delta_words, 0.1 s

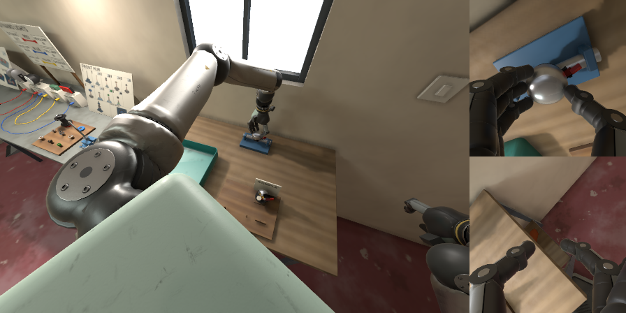R 498 442 123, 38 82 42, 45 24 -86, 30, tips 0 -25 145, 23 103 129, 0 23 147, -23 98 133. L 127 599 624, -1 100 1, 61 2 -79, 44, tips 0 29 144, 23 -25 146, 0 -33 147, -23 -25 146. Base. Head 42 52. Camera 696, 0 79 61, 100 0 0

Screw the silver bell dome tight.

R right 0 tipaway 0 close 1t500501500i500500500m500499500r500504496 L left 1 down 2 tipaway 0 open 11t500507500i500493500m500494500r500492500 B500500500 E499500
